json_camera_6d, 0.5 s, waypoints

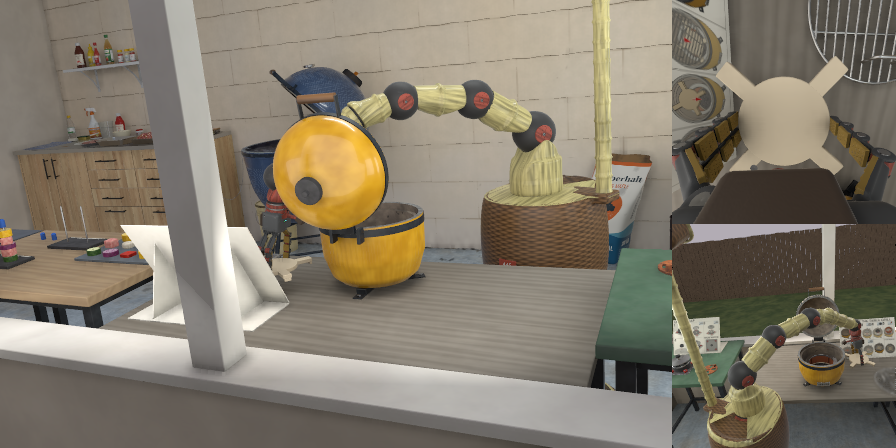R -179 129 2009, -5 95 31, 37 -27 89, 129. Base. Camera 671, -11 -96 -25
{"arm": {"position": [-0.179, 0.129, 2.009], "rotation": [-0.926, -0.160, 0.342, 0.374, -0.270, 0.887], "gripper": 0.129}, "base": [0.000, 0.000, 0.000]}

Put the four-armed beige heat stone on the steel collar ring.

{"arm": {"position": [-0.146, -0.017, 1.977], "rotation": [-0.975, -0.082, 0.208, 0.224, -0.319, 0.921], "gripper": 0.120}, "base": [0.000, 0.000, 0.000]}
